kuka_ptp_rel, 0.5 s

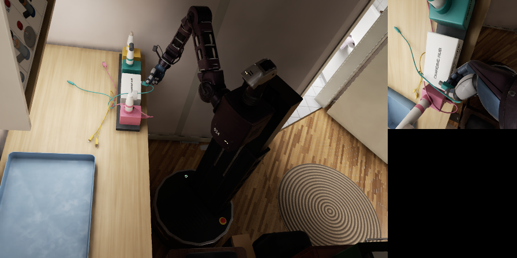R joints 19 134 -106 119 -126 -41 -2, 163 -470 129, 90 37 -23, -11 -32 -94, 6, tips 12 28 104, 20 47 105, 5 46 105, -9 36 47, -18 35 43. Torso joints 669. Base. Camera 947 383 1290, -54 -34 -77, -74 62 24

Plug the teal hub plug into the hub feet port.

PTP_REL {A1 4.46, A2 -18.74, A3 -10.61, A4 -12.35, A5 -5.44, A6 -14.99, A7 -0.14}
GRIP(0.0)
